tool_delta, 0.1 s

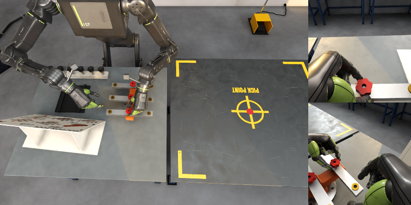R -297 792 418, 51 82 26, 44 1 -90, 29, tips 15 16 124, 15 77 125, 6 44 74, -10 40 66, -21 39 60. L -150 859 384, -56 82 -14, -23 1 97, 17, tips 15 -23 125, 15 -65 126, 7 -45 63, -10 -43 56, -22 -42 51. Base. Camera 965, -2 89 45, 100 3 0

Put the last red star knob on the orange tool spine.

R500500500500500500499t500500500m500500500r500500499l500500500 L498500504500500500485t502480495i503518494m500500500r500500500l501500500 B500500500
